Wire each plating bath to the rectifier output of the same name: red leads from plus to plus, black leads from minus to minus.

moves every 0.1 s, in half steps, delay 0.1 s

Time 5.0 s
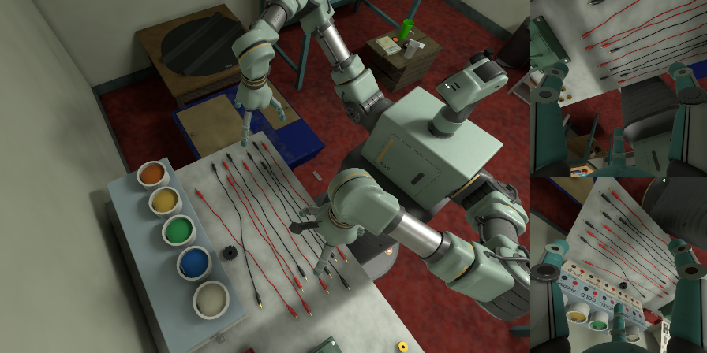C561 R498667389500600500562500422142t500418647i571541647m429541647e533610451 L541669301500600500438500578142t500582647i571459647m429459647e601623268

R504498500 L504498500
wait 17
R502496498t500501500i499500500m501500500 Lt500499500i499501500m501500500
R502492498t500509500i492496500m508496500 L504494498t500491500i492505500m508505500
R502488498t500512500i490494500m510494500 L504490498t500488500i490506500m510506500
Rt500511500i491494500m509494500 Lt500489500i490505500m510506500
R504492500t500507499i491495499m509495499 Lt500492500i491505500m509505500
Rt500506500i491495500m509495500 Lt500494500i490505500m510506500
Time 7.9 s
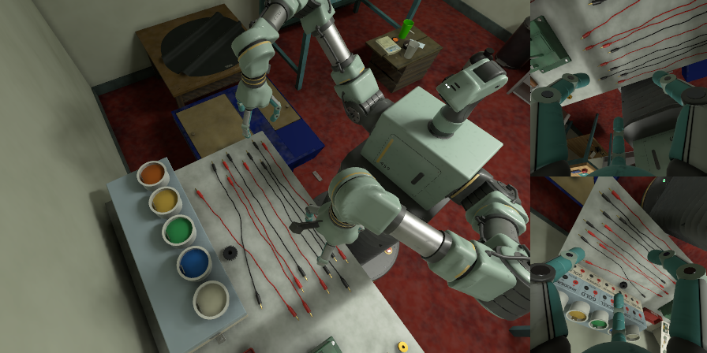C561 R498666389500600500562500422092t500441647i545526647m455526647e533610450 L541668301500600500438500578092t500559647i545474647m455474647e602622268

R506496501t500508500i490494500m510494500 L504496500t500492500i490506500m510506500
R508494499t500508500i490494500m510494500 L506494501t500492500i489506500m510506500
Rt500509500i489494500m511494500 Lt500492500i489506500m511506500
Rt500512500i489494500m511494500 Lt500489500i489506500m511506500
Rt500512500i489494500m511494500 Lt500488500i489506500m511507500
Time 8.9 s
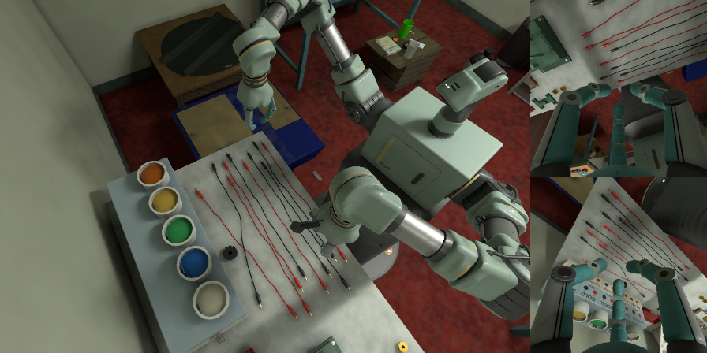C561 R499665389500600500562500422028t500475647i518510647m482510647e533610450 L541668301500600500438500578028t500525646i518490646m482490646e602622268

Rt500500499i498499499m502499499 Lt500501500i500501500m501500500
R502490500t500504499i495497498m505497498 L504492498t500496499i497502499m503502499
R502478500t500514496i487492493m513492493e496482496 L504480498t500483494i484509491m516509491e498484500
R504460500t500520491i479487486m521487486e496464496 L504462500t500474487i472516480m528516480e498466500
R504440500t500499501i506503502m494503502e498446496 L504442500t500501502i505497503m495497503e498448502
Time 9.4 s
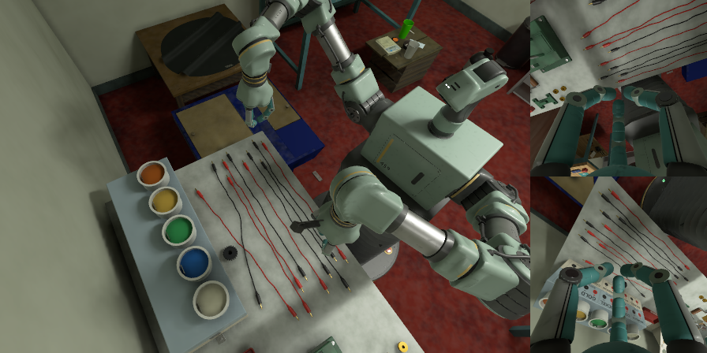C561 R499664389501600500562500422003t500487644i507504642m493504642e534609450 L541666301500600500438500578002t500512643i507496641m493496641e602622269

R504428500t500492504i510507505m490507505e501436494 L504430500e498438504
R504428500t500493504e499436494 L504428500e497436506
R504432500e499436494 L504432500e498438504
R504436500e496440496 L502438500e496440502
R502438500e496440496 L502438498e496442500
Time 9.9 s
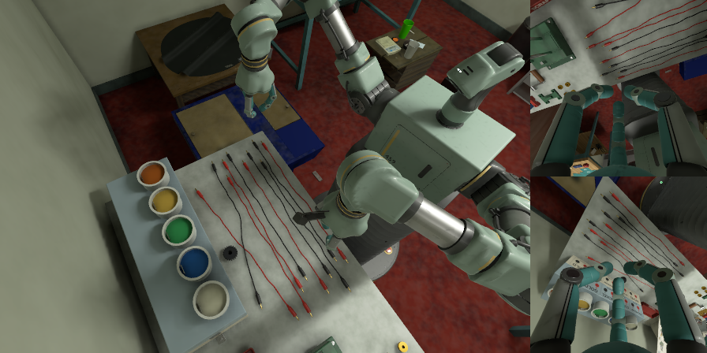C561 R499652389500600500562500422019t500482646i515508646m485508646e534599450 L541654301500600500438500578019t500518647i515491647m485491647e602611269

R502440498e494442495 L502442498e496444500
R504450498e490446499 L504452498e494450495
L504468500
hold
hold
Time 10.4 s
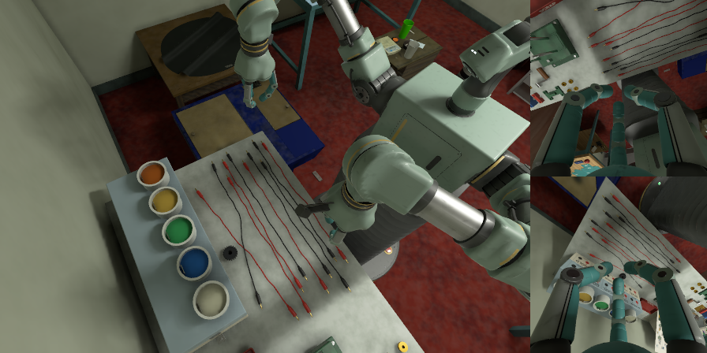C561 R499643389500600500562500422020t500482647i516509646m484508646e534588450 L541645301500600500438500578020t500518647i516491647m484491647e602600269

R502496500
hold
hold
hold
B500499499
B500492494
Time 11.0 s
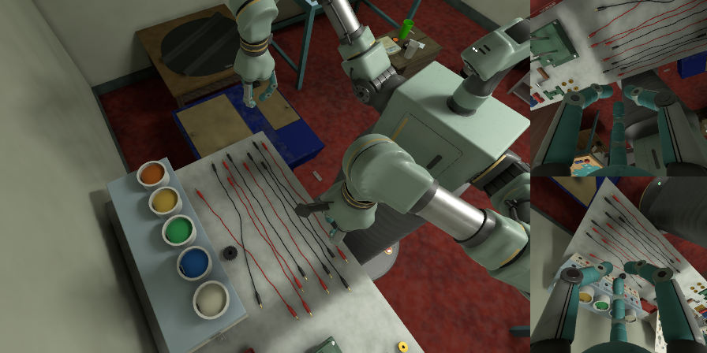C561 R499643389500600500562500422020t500482647i516509646m484509646e533587450 L541645301500600500438500578020t500518647i516491647m484491647e602599268

B500480485
B499465475
B499454467
B498448463
B498449463
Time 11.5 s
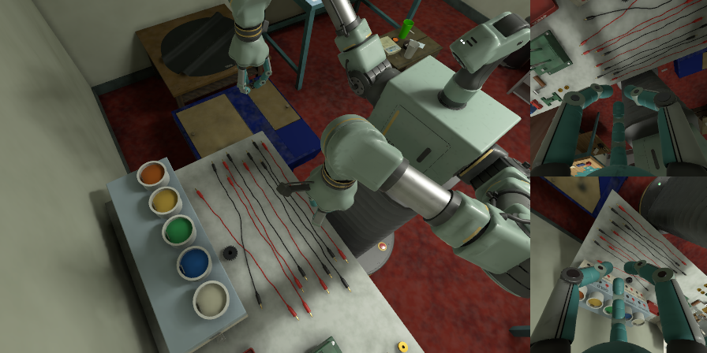C561 R494642404500600501557501418020t500482647i516509646m484509646e531588466 L531645314500600501442499582020t500518647i516491647m484491647e588599280

B498455468
B499466476
B500481486
hold
hold
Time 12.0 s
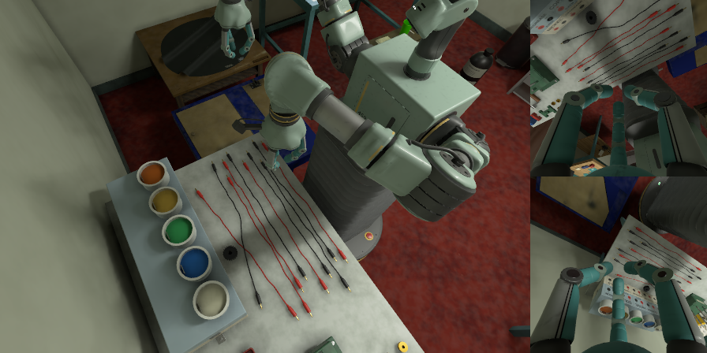C561 R485643437500600499549499413020t500482647i516509646m484509646e529587490 L513645344501600499451501587020t500518647i516491647m484491647e569599299

hold
hold
hold
hold
hold
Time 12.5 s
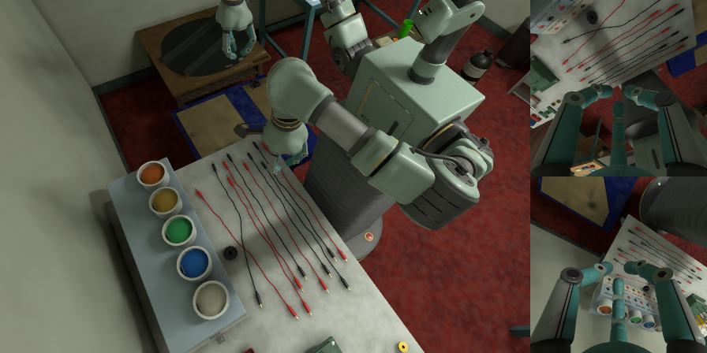C561 R485642434500600500549500413020t500482647i516509646m484509646e529587490 L513645341500600500451500587020t500518647i516491647m484491647e568599300

hold
L507498491
hold
hold
hold
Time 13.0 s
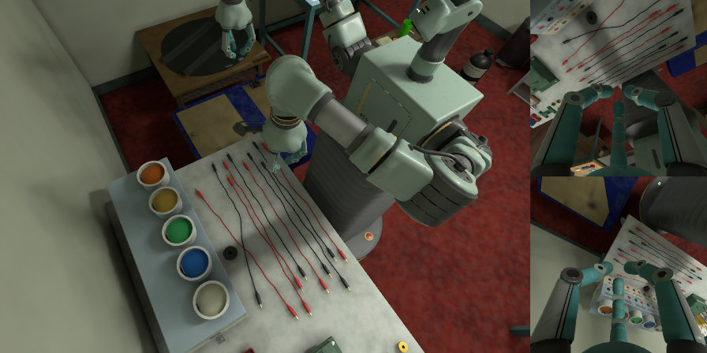C561 R485642435500600500549500413020t500482647i516509646m484509646e529587490 L513645341500600500451500587020t500518647i516491647m484491647e568599300

hold
hold
hold
L504500498
L504502500502502500500
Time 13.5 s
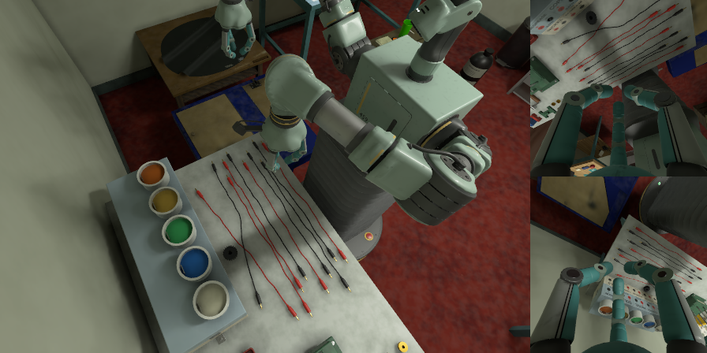C561 R485643435500600500549500413020t500482647i516509646m484509646e529587490 L513645342500600500451500587020t500518647i516491647m484491647e568599300

L501504506506504503500
L499506510508506503500e498506498
L497508514510508503500e498504498
L498512518512510503500e500504496
L498514522515510506500e499508492
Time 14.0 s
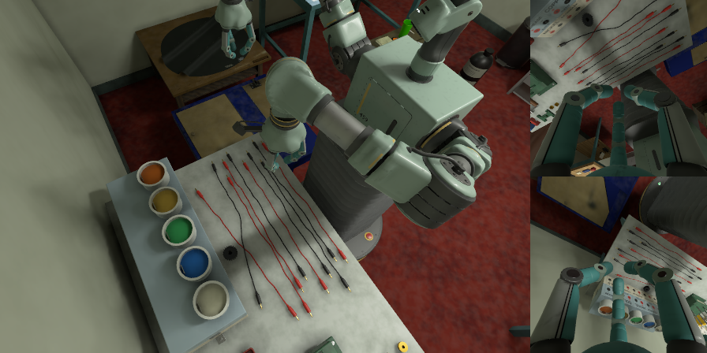C561 R485643435500600500549500413020t500482647i516509646m484509646e529587490 L513646343499600503453497588020t500518647i516491647m484491647e568600299

L497516528519512506500e499512490
L495518532523512507500e499514488
L494518538525512507500e499514488
L493518544529512509500e499516486
L495518550533510510500e500518484
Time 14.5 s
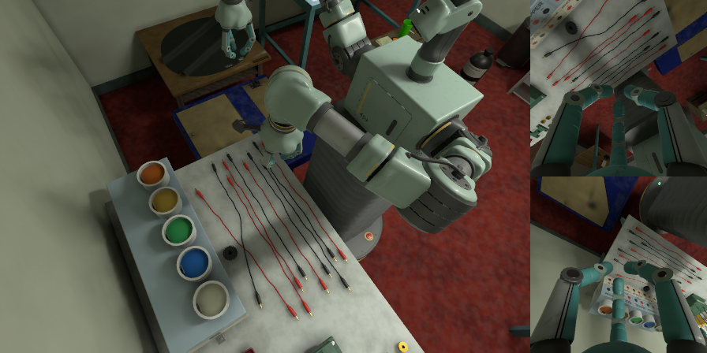C561 R485642435500600500549500413020t500482647i516509646m484509646e529587490 L511650349497599515460485590020t500518647i516491647m484491647e569602297

L496516556537510510500e500520482
L496512560541508510500e500520480
L495508564543506511500e500522480
L495502566547502511500e500524478
L495498568551500509500e502526478
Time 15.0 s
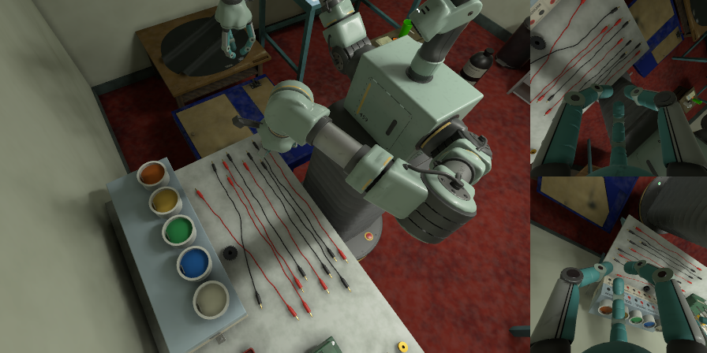C561 R485642435500600500549500413020t500482647i516509646m484509646e529587490 L509653360492593537467462587020t500518647i516491647m484491647e569604294

L493490570555496510500e503526476
L491482569557490508500e503528476
L485474565559484508500e505528474
L482470558562480507500e505530474
L475464550562474505500e505530474
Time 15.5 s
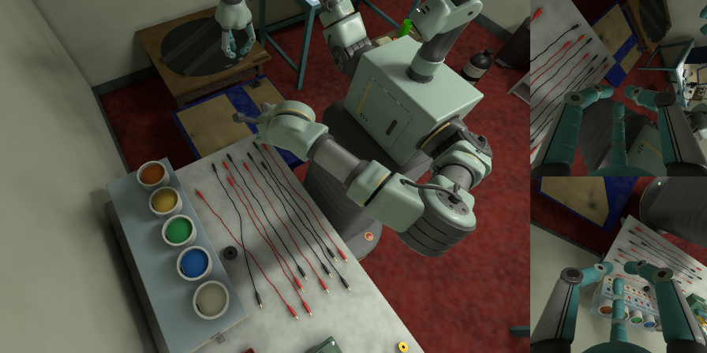C561 R485642435500600500549500413020t500482647i516509646m484509646e529587490 L507651373485574565468434568020t500518647i516491647m484491647e570608290

L468460537562468503500e505532474
L461460524562462501500e507534473
L455460509561456498500e507536473
L448464495561450496500e509536473
L444472476557446494500e509536473
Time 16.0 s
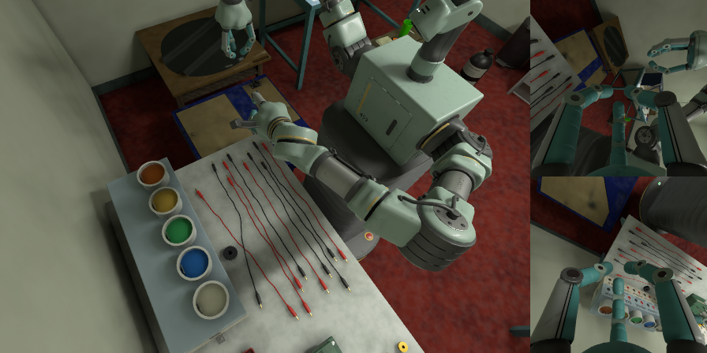C561 R485643435500600500549500413020t500482647i516509646m484509646e529587490 L500644381469544584460414530020t500518647i516491647m484491647e571613285

L440482459553440490500
L436494441550436487500
L437508427544432483500
L441526411540430482500e511536475
L446540398534428480500e513534475
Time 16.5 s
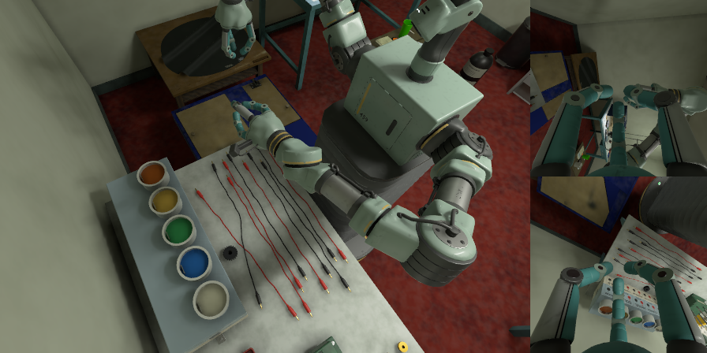C561 R485642435500600500549500413020t500482647i516509646m484509646e529587490 L488640374440519578452414483020t500518647i516491647m484491647e574619280

L456558387529426475500e510538477
L467574378521426472500e512534477
L481588373516426467500e512532479
L498600371510428467500e512530481
L512608369504428464500e514530479
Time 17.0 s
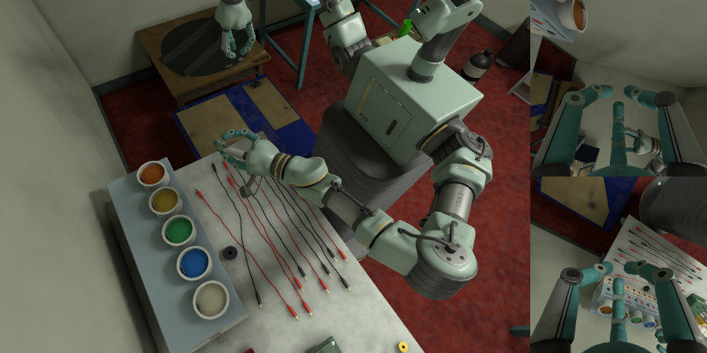C561 R485642435500600500549500413020t500482647i516509646m484509646e529587490 L478651353413518546456428446020t500518647i516491647m484491647e577625276

L530612370498432464500e512528485
L544612374492436461500e514526483
L559612380488440461500e514528483
L571608385484444460500e511524487
L582602392482448460500e514522485
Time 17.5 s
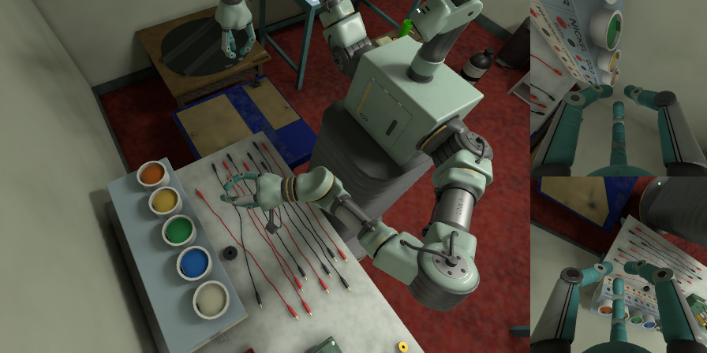C561 R485643435500600500549500413020t500482647i516509646m484509646e529587490 L482672329408539507468437429020t500518647i516491647m484491647e580630272

L587594399478454459500e511520489
L592586407478460461500e511520491
L595576416476464461500e511522489
L597566424476468463500e511520489
L594556431474474463500e509520491
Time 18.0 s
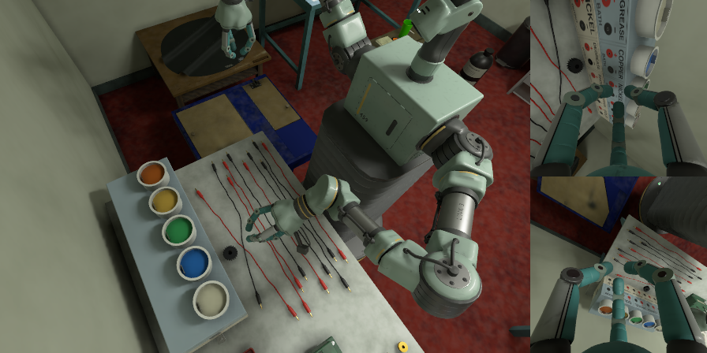C561 R485642435500600500549500413020t500482647i516509646m484509646e529587490 L498691309424560475473436428020t500518647i516491647m484491647e583634269

L591550439476478465500e509518493
L584540445475482467500e509516493
L579534452477484471500e509516491
L571526459479488474500e504514496
L564520465480490476500e507512493
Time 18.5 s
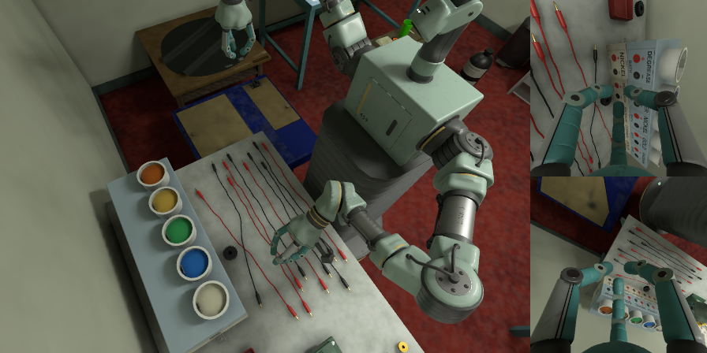C561 R485643435500600500549500413020t500482647i516509646m484509646e529587490 L515701297443569455468431435020t500518647i516491647m484491647e585637267

L557516470484492478500e507512495
L549512475486494480500e504510496
L542508480488496485500e504508496
L534506485489498487500e502508498
L525502489493498491500e504506496
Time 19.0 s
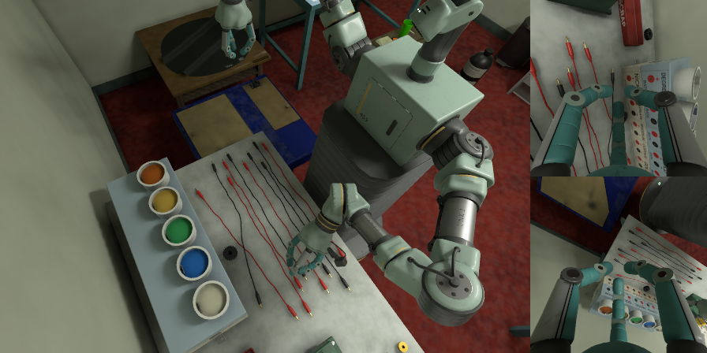C561 R485642435500600500549500413020t500482647i516509646m484509646e529587490 L526704291455571445462430440020t500518647i516491647m484491647e586639266

L517500492495498493500
hold
hold
hold
hold
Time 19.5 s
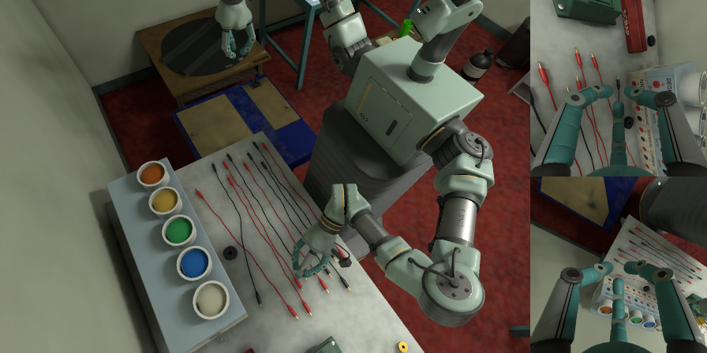C561 R485642435500600500549500413020t500482647i516509646m484509646e529587490 L529705289459571442459429442020t500518647i516491647m484491647e587640266

hold
R504498500498498500500
R502500500496496500500
R502502502492494501500e501504506
R500504502488490501500
R500508504484486502500e510508519
R500510504477482504500e511514525
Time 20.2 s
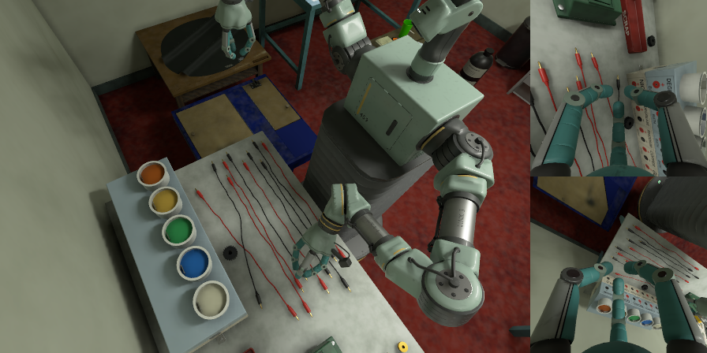C561 R485643435500600497551497414020t500482647i516509646m484509646e530588492 L529705289459571442459429442020t500518647i516491647m484491647e587640266

R498512502472480503500e515518532
R496512500467478507500e516524538
R494512497461474508500e516530542
R493514493457472511500e519536548
R491512489452472515500e519542550
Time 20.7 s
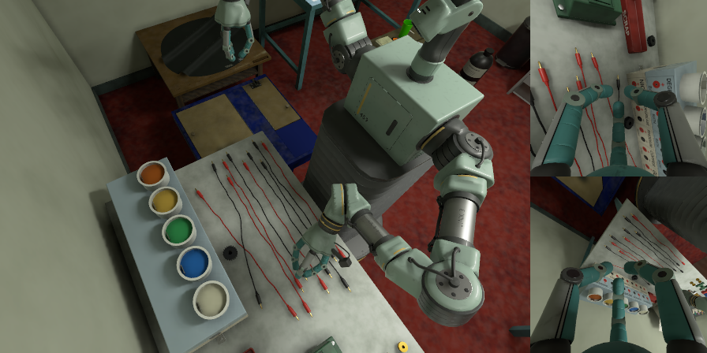C561 R484646435500598479562484423020t500482647i516509646m484509646e533592498 L529705289459571442459429442020t500518647i516491647m484491647e587640266

R488510485448472519500e518548554
R484506480441474524500e518554556
R480504478439476528500e516562556
R477500473434478533500e514570556
R471494471434484537500e510576553
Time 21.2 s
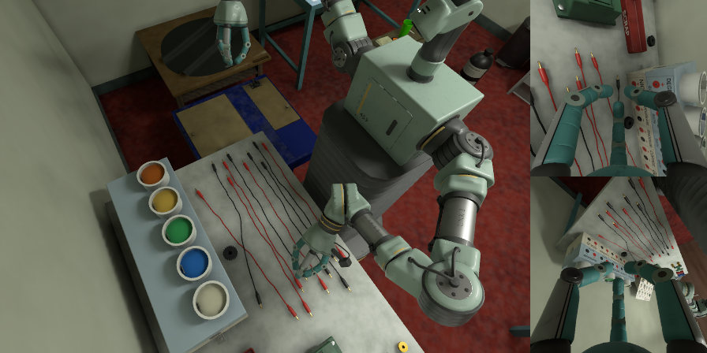C561 R481647431495585447577469444020t500482647i516509646m484509646e537601509 L529705289459571442459429442020t500518647i516491647m484491647e587639266

R465490470431488541500e507582549
R457486471433496543500e501586544
R451486473433504545500e496592540
R442486476437512548500e490598535
R438490479441520546500e485600529
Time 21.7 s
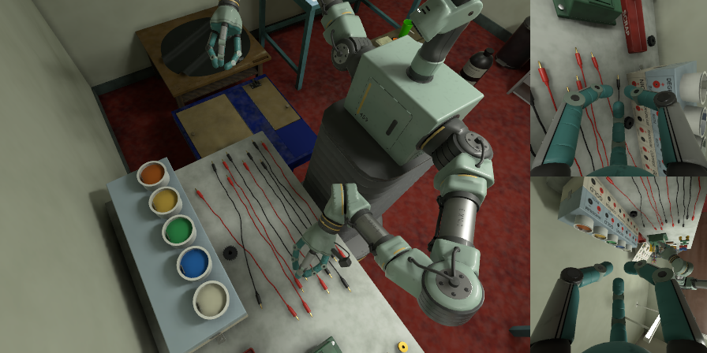C561 R474646425483552416588470464020t500482647i516509646m484509646e539616518 L529705289459571442459429442020t500518647i516491647m484491647e587640266

R431498483449526543500e476602520
R429510484458532538500e469600511
R427524484466538533500e462598502
R428540480477542528500e454594493
R430558477488544521500e447588486
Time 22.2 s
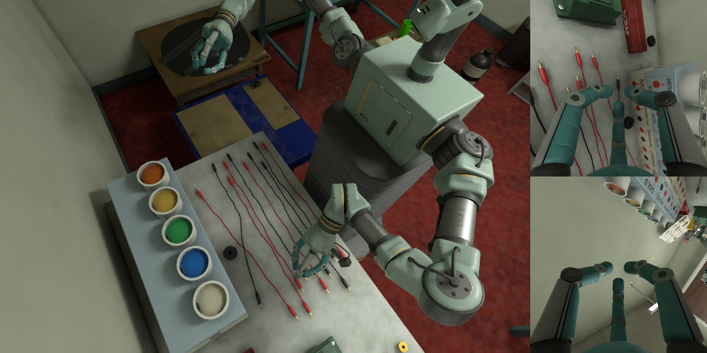C561 R460645421460515409589482458020t500482647i516509646m484509646e535634523 L529705289459571442459429442020t500518647i516491647m484491647e587640266

R436574473500544516500e442578476
R445588468513540509500
R457600465526538505500
R470608463536534502500e438556459 Le502502500
R482614462546528499500e436548455
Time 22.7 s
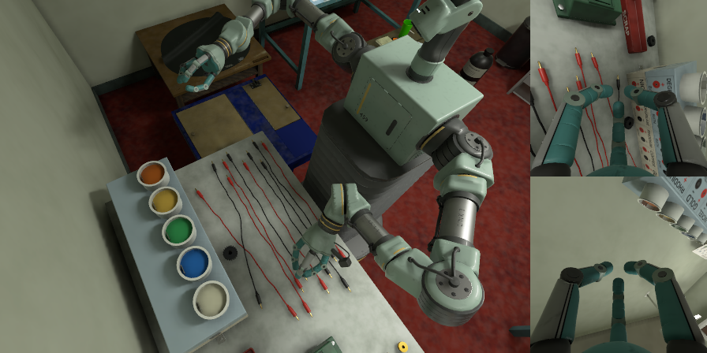C561 R447657416437508423577490437020t500482647i516509646m484509646e525648519 L529705289459571442459429442020t500518647i516491647m484491647e587640266

R494614461555522498500e435534451
R504616462562516499500e433526445
R514610467569510497500e437516447
R521602474573504498500e439506445
R528592483577500498500e443500448
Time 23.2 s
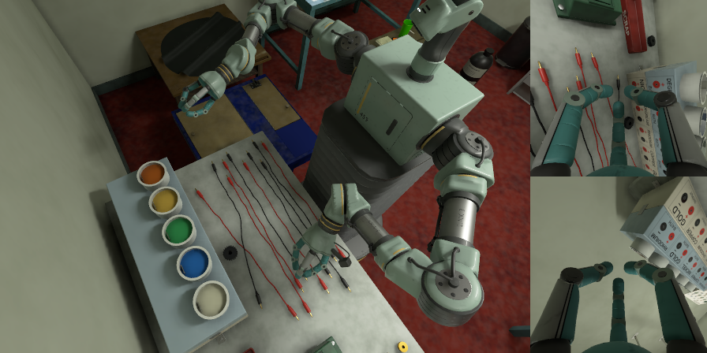C561 R444680410427531439567513427020t500482647i516509646m484509646e515655510 L529705289459571442459429442020t500518647i516491647m484491647e587640266

R531582491578496500500e445494446 L504498500
R534572498578492500500e449488448
R534562506578488502500e453484449
R533552512576486502500e457480451
R533542516574484504500e461480454
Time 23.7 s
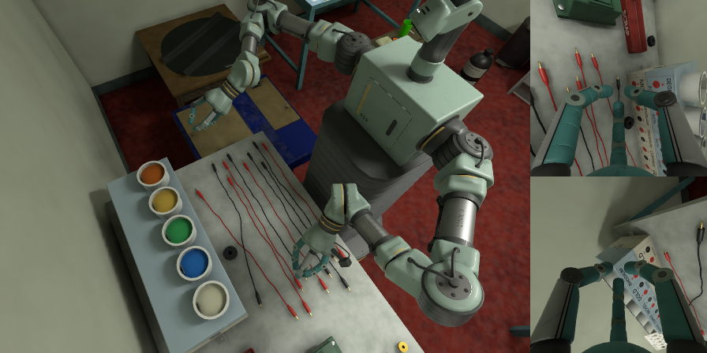C561 R449697408428556459568546443020t500482647i516509646m484509646e506654501 L529705289459571442459429442020t500518647i516491647m484491647e587640266

R530532519570482503500e466482458
R528524521566482503500e468478460
R524516523560484502500e474478463 Le500504500
R520510522554484504500e477476467
R516504522548486503500e481480472
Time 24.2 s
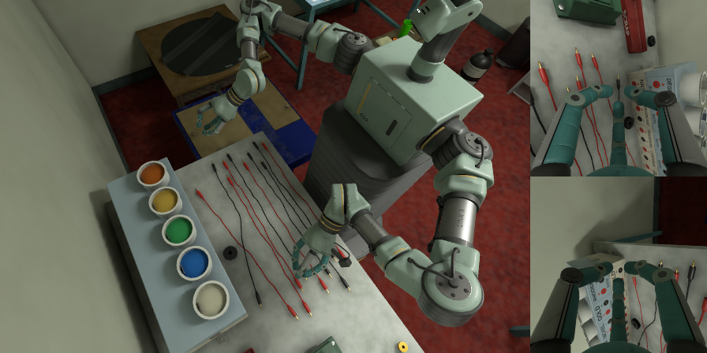C561 R454704412430568479571566476020t500482647i516509646m484509646e500651494 L529705289459571442459429442020t500518647i516491647m484491647e587640266

R514500520542488502500e483480474
R510498517534490502500e486482478
R508498515528492503500
R507496511520494502500
hold
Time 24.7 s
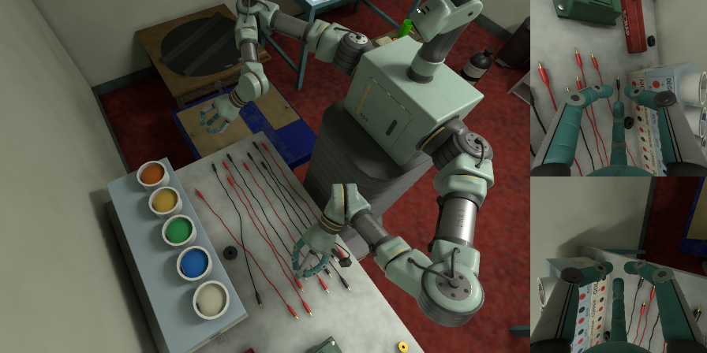C561 R456705417430571492571570500020t500482647i516509646m484509646e497647490 L529705289459571442459429442020t500518647i516491647m484491647e587640266

R504496502506498501500
hold
hold
hold
R512506485500516500500 L492506503500494500500
R520516466500530500500 L477516506500486500500
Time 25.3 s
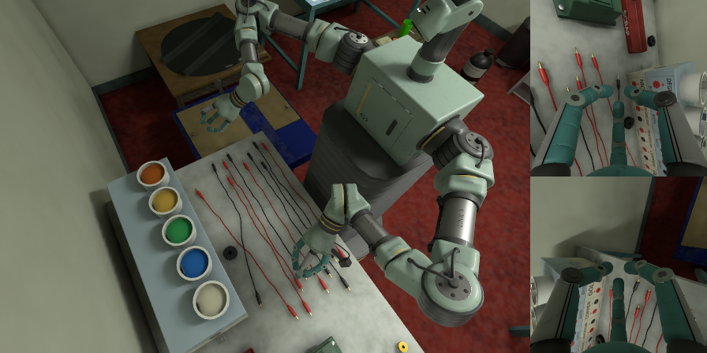C561 R457705418430571495571571505020t500482647i516509646m484509646e497646489 L529705289459571442459429442020t500518647i516491647m484491647e587640266

R535532437500542500500 L455534511500480500500
R544546412500548500500 L436548513500476500500
R554558393500548500500 L422560514500476500500
R559564384500548502500e453496264 L414566515500476500500
R561568382500550502500e475502260 L412570517500476502500
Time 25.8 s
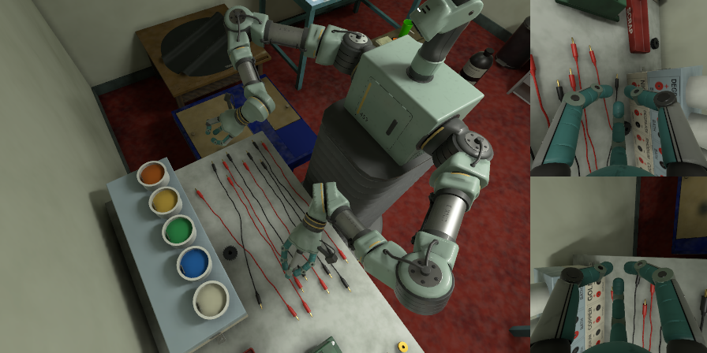C561 R462711407431571511570570489020t500482647i516509646m484509646e487646465 L521711291466571438466429438020t500518647i516491647m484491647e576643272

R556568389500552502500e496510276 L416568515500476502500
R540562412500550502500 L429562507500478502500
R523554438500544500500 L446554498500480502500
R510536465500532500500 L466536494
R504520484 L484520496500492500500
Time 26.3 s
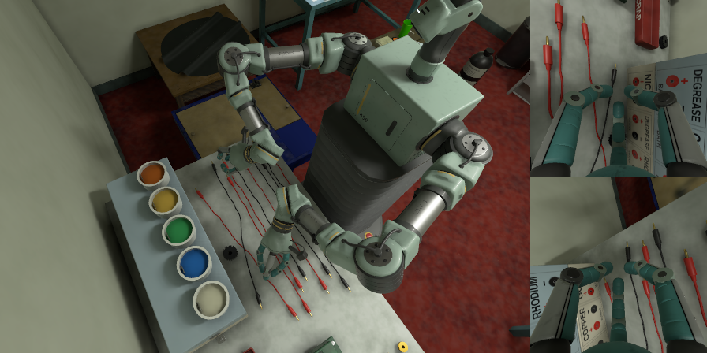C561 R471724389437570532563571468020t500482647i516509646m484509646e485647426 L506724292476571433476429434020t500518647i516491647m484491647e562653283

L494504499
R502500500498502500500
hold
hold
hold
